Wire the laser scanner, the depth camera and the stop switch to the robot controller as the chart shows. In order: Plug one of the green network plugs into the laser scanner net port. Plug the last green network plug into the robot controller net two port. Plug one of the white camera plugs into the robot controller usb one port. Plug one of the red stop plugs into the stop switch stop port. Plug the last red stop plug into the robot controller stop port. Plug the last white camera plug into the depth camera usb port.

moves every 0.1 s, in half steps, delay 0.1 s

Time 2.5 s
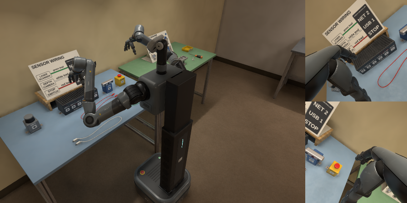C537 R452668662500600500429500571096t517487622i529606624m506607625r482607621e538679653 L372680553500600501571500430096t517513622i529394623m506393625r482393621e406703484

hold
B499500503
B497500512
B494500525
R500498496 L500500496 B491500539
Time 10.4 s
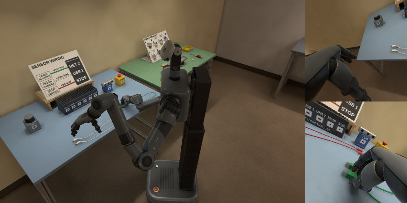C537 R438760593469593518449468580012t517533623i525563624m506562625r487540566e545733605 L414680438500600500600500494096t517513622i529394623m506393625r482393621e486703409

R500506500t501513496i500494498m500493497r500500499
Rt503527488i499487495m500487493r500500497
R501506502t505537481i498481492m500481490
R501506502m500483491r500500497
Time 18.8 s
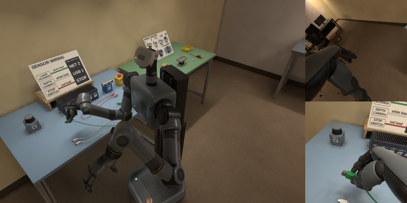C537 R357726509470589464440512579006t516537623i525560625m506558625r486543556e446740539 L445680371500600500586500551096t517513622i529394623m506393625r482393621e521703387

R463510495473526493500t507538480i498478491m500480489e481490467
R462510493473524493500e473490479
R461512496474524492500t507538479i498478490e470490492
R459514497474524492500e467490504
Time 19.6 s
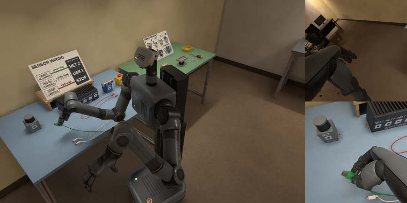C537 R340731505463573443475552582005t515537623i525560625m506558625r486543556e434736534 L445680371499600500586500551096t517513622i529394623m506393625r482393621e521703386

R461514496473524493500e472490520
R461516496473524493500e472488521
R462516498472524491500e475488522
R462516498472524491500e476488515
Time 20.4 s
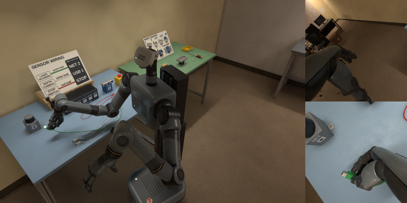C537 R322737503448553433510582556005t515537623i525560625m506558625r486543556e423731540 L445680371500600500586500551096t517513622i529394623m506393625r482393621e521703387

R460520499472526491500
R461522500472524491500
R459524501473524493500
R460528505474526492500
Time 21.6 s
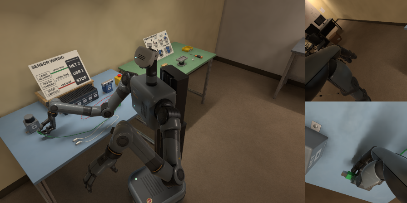C537 R304748505429534438535593511006t515537623i525560625m506558625r486543556e417725533 L445680371500600500586500551096t517513622i529394623m506393625r482393621e521703387

R496504506
R489508514
R481510522
R478514528499500498500
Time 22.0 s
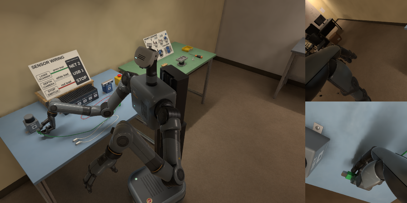C537 R302749507429534438535593511006t515537623i525560625m506558625r486543556e416725534 L445680371500600500586500551096t517513622i529394623m506393625r482393621e521703387

R475514531
R472514530499502498500
R472510530500502496500
R473506528
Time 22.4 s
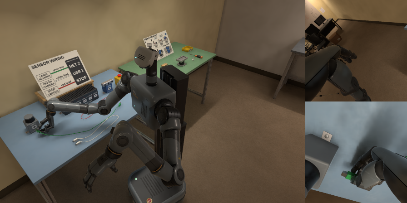C537 R296752513429535438536593510006t515537623i525560625m506558625r486543556e411721536 L445680371499600500586500551096t517513622i529394623m506393625r482393621e521703387

R478502523t506533484i498481492m500482490r500500501
R484502518t505529487i499483493m500484492
R492500510
hold
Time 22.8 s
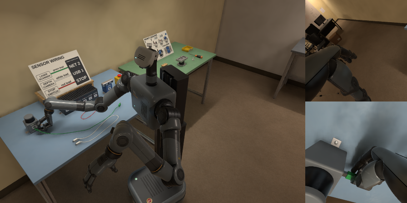C537 R292753518430535438537592510006t515537623i525560625m506557625r486543556e407717538 L445680371500600500586500551096t517513622i529394623m506393625r482393621e521703387

hold
R498498501
R496498502
R495498504
R494500505
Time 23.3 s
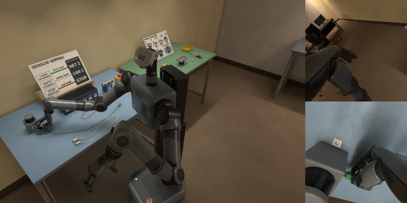C537 R291753518429535439537592510006t515536623i525560625m506557625r486543556e406716538 L445680371500600500586500551096t517513622i529394623m506393625r482393621e521703387

R493500508
R494500507
R493498508t505531486i498482493m500483491
R493498508t506535483i498480492m500481490
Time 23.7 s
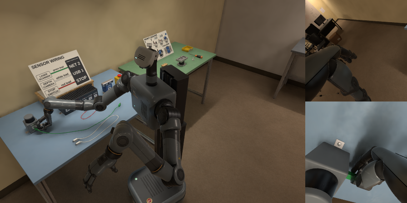C537 R290753519430535438537592510006t515537623i525560625m506557625r486543556e405715539 L445680371500600500586500551096t517513622i529394623m506393625r482393621e521703387

Rt507538480i498478490m500480488
R495498504t507539479i498477490m500479488
hold
hold
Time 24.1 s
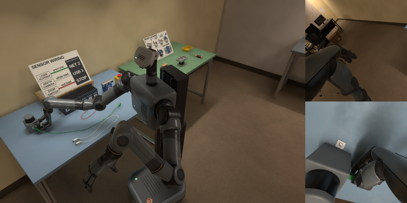C537 R290753519430535438537592510005t515537623i525560625m506558625r486543556e404714539 L445680371500600500586500551096t517513622i529394623m506393625r482393621e521703387

R494498507
R490498511
R486496513
R484496514
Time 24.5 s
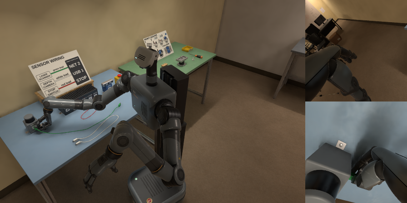C537 R289753520430535438538592510005t514538623i525560625m506558626r486543556e403713539 L445680370499600500586500551096t517513622i529394623m506393625r482393621e521703387

R481496517
R482498519501502502500
L495500504
R485496516
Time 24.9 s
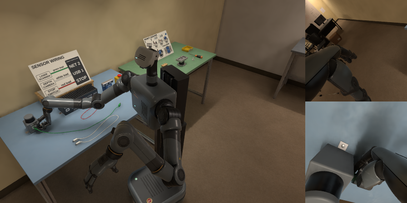C537 R288753521430536438538592510005t513538623i525560625m506558626r486543556e402711540 L446680370499600500586500552096t517513622i529394623m506393625r482393621e521703387

hold
R485496516 L494498505
hold
R491498509
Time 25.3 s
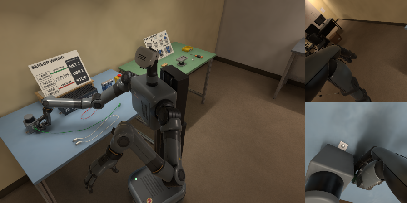C537 R288753521431536438538592510005t513538623i525560625m506558626r486543556e401711540 L446680370499600500586500552096t517513622i529394623m506393625r482393621e521703387

R499496503
R502498499
R504498498
R504498498 L504498500
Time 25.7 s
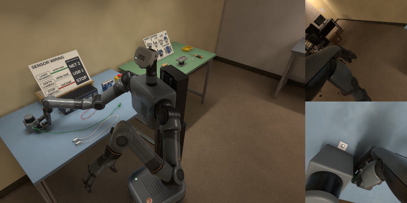C537 R289753521430535438538592510005t514538623i525560625m506558626r486543556e403713540 L444680371500600500586500551096t517513622i529394623m506393625r482393621e520703386

R504498498 L505500498
R503498497
L504500498
hold
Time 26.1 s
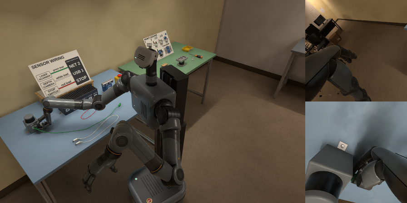C537 R289753521429535439537592510005t514538623i525560625m506558626r486543556e403713539 L445680371500600500586500551096t517513622i529394623m506393625r482393621e520703387

R502498499503500497500t506528487i499483493m500485491r500499502
R500496500505500496500t503507496i500496497m500498496r500498506
R500496500508498494500t502492500i500505499m500507499r500499507
R500496500509500491500t502490500i501506499m500508499r500499506
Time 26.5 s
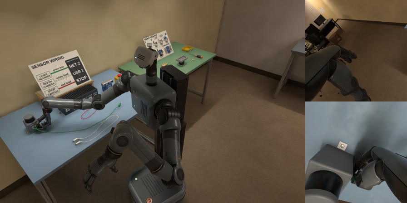C537 R289753520430538440539591512006t515537623i525561625m506558625r487542559e402712539 L445680370500600500586500551096t517513622i529394623m506393625r482393621e521703387

R501496502509500491500t501489501m500508501r500499505 L499498503
R500496504511500491500t500494501
R503492507513500490500t500499500m500501500 L498500501
R510490507513500490500t500501500i500499501m500499500
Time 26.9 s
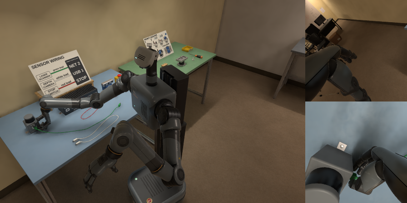C537 R289752520433546442545588518024t517526623i525567624m506567625r487540566e399707538 L445680371500600500586500551096t517513622i529394623m506393625r482393621e521703387

R519486509507500492500 L500500500
R527482512i500499500
R539478513e531546515
R545472512502500499500e533546515
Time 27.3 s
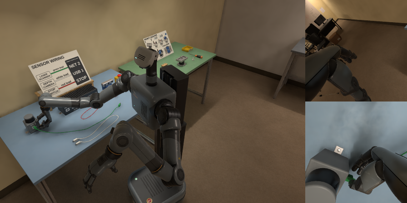C537 R292750522435553445549584524022t517527623i525566625m506566625r487540567e401709538 L445680370500600500586500551096t517513622i529394623m506393625r482393621e521703387

R541456503512490501500
R535440495521478503500
R530440493527474505500
R527448496529474506500t500498500i500502500m500502500
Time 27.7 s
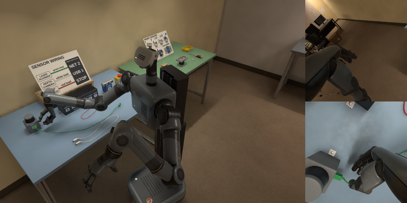C537 R301740524439557445546582534022t517527623i525566624m506566625r487540567e406716541 L445680371500600500586500551096t517513622i529394623m506393625r482393621e521703386

R524456500528472505500
R521460502528472505500
R521466502527474505500
R521468503527474505500
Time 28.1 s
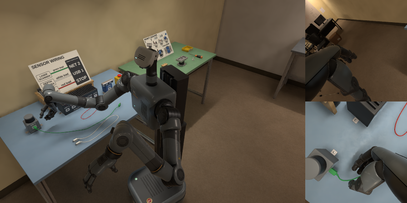C537 R307731524447566447533574559026t517526623i525568624m506568625r487540567e406717543 L445680371500600500586500551096t517513622i529394623m506393625r482393621e521703386

R521472503528474505500
R520474504528474505500
R520474506527474505500
R520478506527474505500
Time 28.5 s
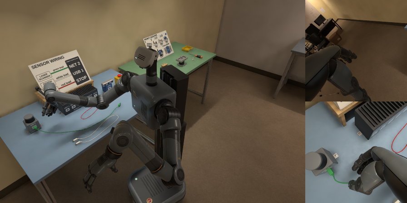C537 R312725525454575453517560578026t517525623i525568624m506568625r487540567e406717547 L445680371500600500586500551096t517513622i529394623m506393625r482393621e521703386

R519478507527474505500e502498532
R518480505527474505500e501496535
R519480507528474505500
R519482507528476505500
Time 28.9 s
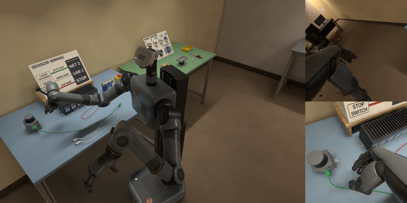C537 R316720526459582460498543590026t517525623i525568624m506568625r487540567e407717553 L445680371500600500586500551096t517513622i529394623m506393625r482393621e521703387

R519484507527476505500
R519484507527474505500
R519484507527474505500
R517486508527474505500
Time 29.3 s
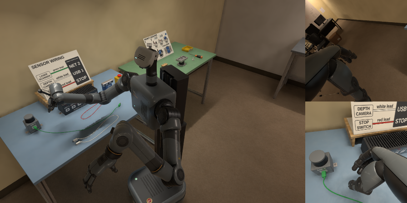C537 R320717528462588471479523595026t517525623i525568624m506568625r487540567e408717560 L445680371500600500586500551096t517513622i529394623m506393625r482393621e521703387

R517488508528474505500
R519488507528474505500
R519488509527474505500
R518488510527474505500
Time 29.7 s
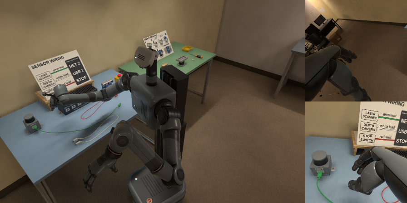C537 R324714530463591483461501592026t517525623i525568624m506568625r487540567e410715568 L445680371500600500586500551096t517513622i529394623m506393625r482393621e521703387

R517490508528474505500e509482544
R517492508527476505500e510480546
R517492508527474505500
R517492508527474505500
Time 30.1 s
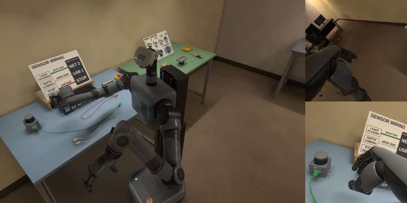C537 R328712532462592495444481581026t517525623i525568624m506568625r487540567e412712577 L445680371500600500586500551096t517513622i529394623m506393625r482393621e521703387

R517492508527474505500
R517494508528474505500
R516496506528474505500
R513498505527476505500
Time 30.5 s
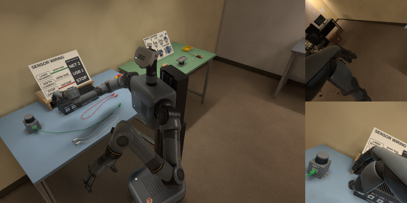C537 R331710534458590506431463563026t517525623i525568624m506568625r487540567e415708587 L445680371500600500586500551096t517513622i529394623m506393625r482393621e521703387

R511498504521480503500
R508500503514486502500
R505500502507492501500
hold
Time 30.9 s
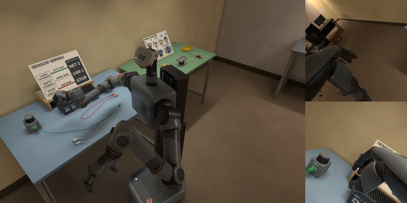C537 R334709535454587515424452545026t517525623i525568624m506568625r487540567e418704593 L445680371500600500586500551096t517513622i529394623m506393625r482393621e521703387

hold
hold
B503500504
B513500516
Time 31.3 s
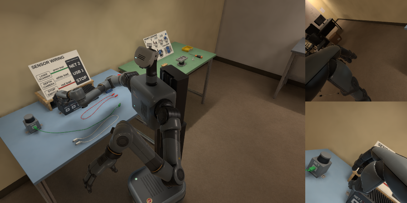C537 R334709535453587515424452543026t517525623i525568624m506568625r487540567e419704594 L445680371500600500586500551096t517513622i529394623m506393625r482393621e521703387

R497500499 B527501534
R491504491 L497504493 B539502551
R492506486502500499500 L494508487 B548503561
R498502490 B554503566
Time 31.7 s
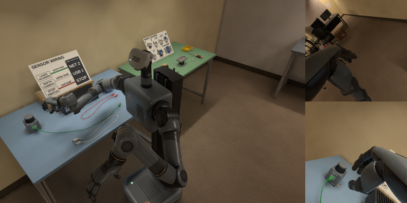C537 R321709509452587509419452534026t517525623i525568624m506568625r487540567e403704580 L451679358500600500579501561096t517513622i529394623m506393625r482393621e523703383

B555503566
R503498501 B552503563
B545502556
B534501541
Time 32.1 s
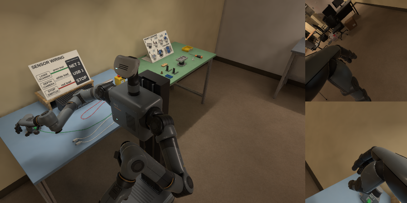C537 R306710458451587500414452518026t517525623i525568624m506568625r487540567e372704544 L463680335500600500566500575096t517513622i529394623m506393625r482393621e529703375

B521501525
R502496510 L502496508 B508500509
L501494511 B501500496
B499500488
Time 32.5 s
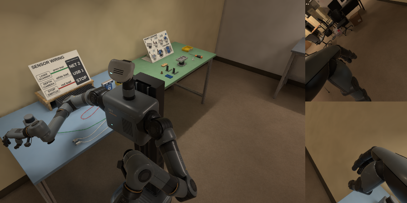C537 R304710441451587497413452512026t517525623i525568624m506568625r487540567e361704526 L468680328500600500561500579096t517513622i529394623m506393625r482393621e532703372

R499500503 B499500482
B500500477
R499500498 B500500471
R499500503 L498500501 B500500466
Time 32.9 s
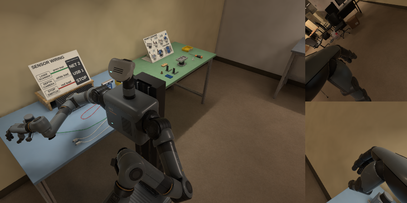C537 R302709451451587500414452517026t517525623i525568624m506568625r487540567e364704532 L459680329499600500566500576096t517513622i529394623m506393625r482393621e527703369

B500500461
B500500455
B500500450
R500500500 B500500445
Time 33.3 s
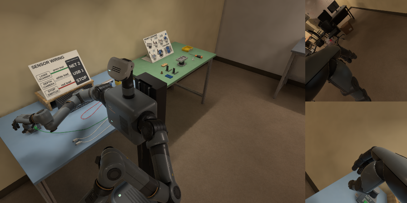C537 R300709473451587505417452528026t517525623i525568624m506568625r487540567e371704545 L440680333499600500574500567096t517513622i529394623m506393625r482393621e514703364

B500500440
L499498503 B500500435
R502500504 B500500432
R501500502500502500500 B500500428
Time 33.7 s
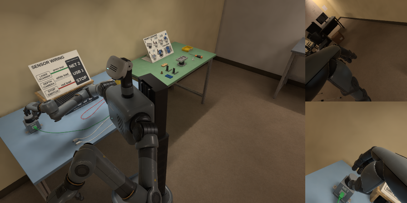C537 R301709506453587514423452542026t517525623i525568624m506568625r487540567e384704562 L414680342500600500585500552096t517513622i529394623m506393625r482393621e493703359

B500500425
R500500500 L500500500 B500500421
B500500418
B500500416
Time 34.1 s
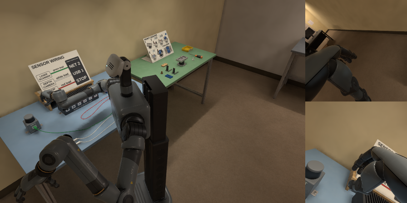C537 R312709544458587525435452559026t517525623i525568624m506568625r487540567e404704580 L384680359500600500595500532096t517513622i529394623m506393625r482393621e465703358

B500500415
R501498502 B500500415
B500500413
B500500413
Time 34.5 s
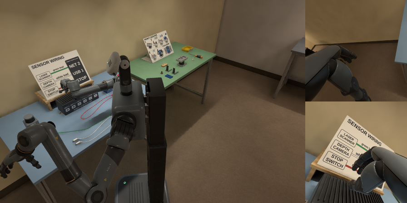C537 R333709584466587535452452574026t517525623i525568624m506568625r487540567e432704595 L357680386500600500600500507096t517513622i529394623m506393625r482393621e435703364

B500500412
B500500413
B500500414
B500500416
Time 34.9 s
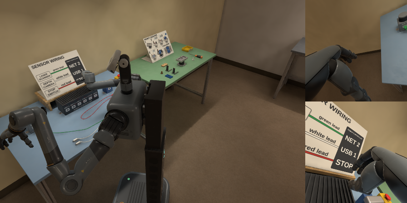C537 R365709617476587542473452583026t517525623i525568624m506568625r487540567e463704602 L336680420500600500598500481096t517513622i529394623m506393625r482393621e407703378

B500500419
B500500421
B500500424
B500500426
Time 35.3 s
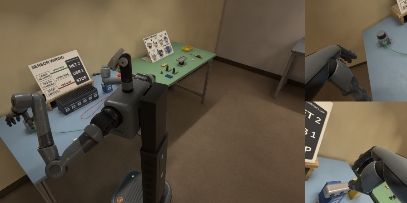C537 R401709639486587547493452587026t517525623i525568624m506568625r487540567e493704601 L326680454500600500591500458096t517513622i529394623m506393625r482393621e384703398

R499500498 B500500430
B500500434
B500500439
B500500444
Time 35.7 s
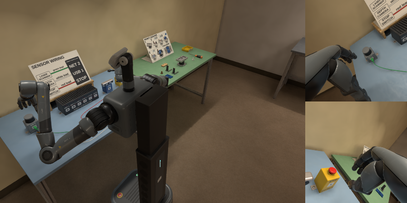C537 R435709651496587549512452587026t517525623i525568624m506568625r487540567e518704595 L324680486500600500580500440096t517513622i529394623m506393625r482393621e369703419

B500500448
L499500498 B500500453
B500500459
L499500498 B500500465
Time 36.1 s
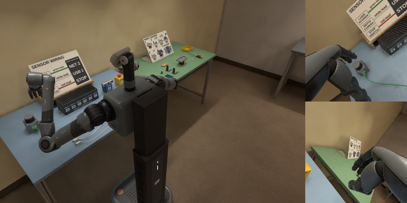C537 R461709655504587549525452584026t517525623i525568624m506568625r487540567e536704587 L327680509500600500570500429096t517513622i529394623m506393625r482393621e360703437

R497498499 B500500470
B500500476
L501500497 B500500483
R497500499500498500500 L500500496 B500500489
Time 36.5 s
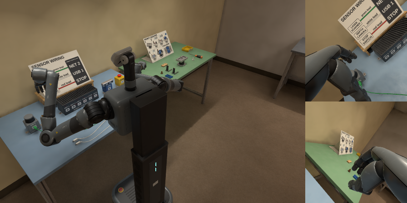C537 R476709656508587548532452582026t517525623i525568624m506568625r487540567e545704581 L329680521500600500564500423096t517513622i529394623m506393625r482393621e357703447

R497500499 B500500494
hold
hold
hold
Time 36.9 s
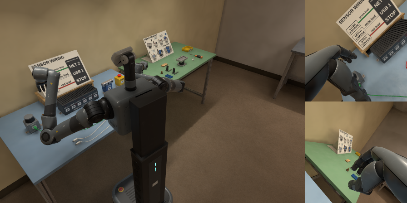C537 R478709655508587548532452582026t517525623i525568624m506568625r487540567e547704579 L330680523500600500563500422096t517513622i529394623m506393625r482393621e356703450

hold
Lr500504501
Lr502523500
Lr505557482
Lr504559456
Lr502538451
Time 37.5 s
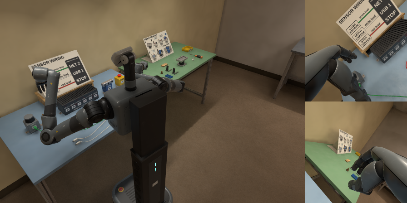C537 R478709655508587548532452582026t517525623i525568624m506568625r487540567e547704579 L330680523500600500563500422096t517513622i529394623m506393625r485423620e356703450

hold
hold
Lr500500494
R500494500 L506500504500498500500t500496501i500503501m500504500
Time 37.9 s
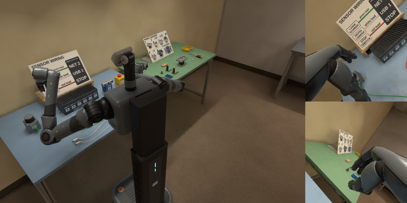C537 R478709655508587548532452582026t517525623i525568624m506568625r487540567e547704579 L330680523500600500563500422096t517513622i529394623m506393625r487460571e356703450

R500480500 L523504516503494501500t500491502i499509501m500509500r500499497e499492487
R500460500 L545508530506490504500t500490501i499511501m500512500e496480471
R500438500 L567516546507486506500t500488501i499512500m500512500e490464465
R502428499 L584526558507484506500t500488500i499511500m500512500e483446468
